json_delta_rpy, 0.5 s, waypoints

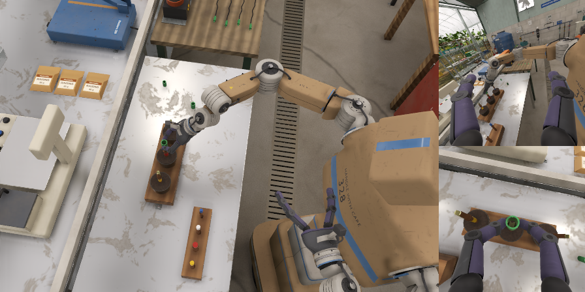R 628 -384 185, 63 -9 -77, -13 -99 1, 17, tips 0 -16 146, 0 18 146. L 280 -11 509, 4 -100 -7, -97 -2 -25, 126, tips 0 75 146, 0 -74 147. Base. Camera 580 273 1387, -11 -46 -88, -99 16 4

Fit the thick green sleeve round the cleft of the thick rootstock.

{"right": {"position": {"x": -0.3, "y": -0.1, "z": -14.1}, "grip": 0.02, "thumb": {"thumb_x": 0.0, "thumb_y": 10.2, "thumb_z": -3.8}, "index": {"index_x": 0.0, "index_y": -14.9, "index_z": -4.9}}, "left": {"position": {"x": 0.0, "y": 0.1, "z": 0.0}, "rotation": {"roll": 0.0, "pitch": -0.1, "yaw": 0.0}}}
